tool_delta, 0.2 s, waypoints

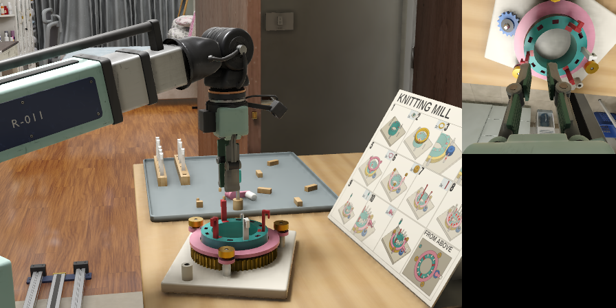R -7 334 1137, 1 100 -1, 33 -2 -94, 21. Base. Camera 479, 0 24 97, 100 1 0

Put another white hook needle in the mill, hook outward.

R499432500501500503500 B500500500
